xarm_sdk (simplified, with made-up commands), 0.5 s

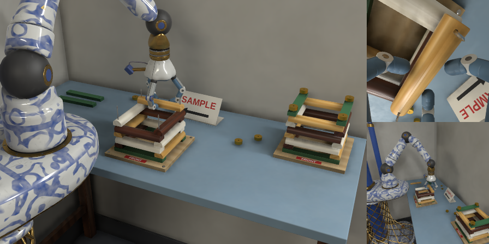R 460 -45 914, -1 0 -100, 98 20 -1, 47, tips 0 -33 133, 26 16 133, -27 16 132. Base. Camera -430 -826 1463, 70 55 -46, 61 -79 0
arm.set_servo_cartesian([460.5, -44.8, 913.5, -179.6, 0.0, 101.8])
arm.set_gripper_position(281)
arm.move_thumb(0.0, -32.7, 132.6)
arm.move_index(26.3, 16.0, 132.5)
arm.move_middle(-26.6, 15.8, 132.4)
base.move(0.0, 0.0, 0.0)

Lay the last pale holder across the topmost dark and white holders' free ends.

arm.set_servo_cartesian([458.4, -40.8, 943.7, -179.6, 0.0, 102.7])
arm.set_gripper_position(259)
arm.move_thumb(0.0, -29.8, 132.7)
arm.move_index(24.9, 14.5, 132.2)
arm.move_middle(-25.1, 14.4, 132.1)
base.move(0.0, 0.2, 0.0)
